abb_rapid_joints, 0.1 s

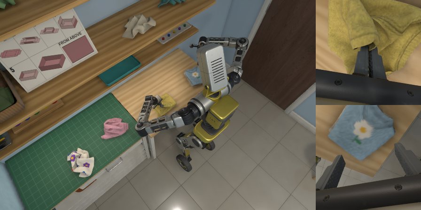R joints 117 63 -123 102 -80 79 -6, 435 -334 977, 0 0 -100, 65 -76 0, 88. L joints 56 58 -82 108 -91 54 -138, 386 156 823, 0 -49 -87, 0 87 -49, 4. Torso joints 421. Base. Camera -292 702 2303, 40 -31 -86, -64 -77 -3
T_ROB_R: MoveAbsJ [117.5,62.7,-123.2,101.8,-79.6,79.1,-5.6], vmax, fine, tool0;
T_ROB_R: g_MoveTo 87.7;
T_ROB_L: MoveAbsJ [56.4,58.0,-81.6,107.8,-91.3,54.4,-137.8], vmax, fine, tool0;
T_ROB_L: g_MoveTo 3.6;
Set_torso [421.1];
Set_base [0.0,0.0,0.0];

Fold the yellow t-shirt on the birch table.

T_ROB_L: MoveAbsJ [55.9,58.2,-81.5,107.1,-90.5,53.8,-139.1], vmax, fine, tool0;
T_ROB_L: g_MoveTo 0.0;
Set_base [-0.3,0.0,0.0];
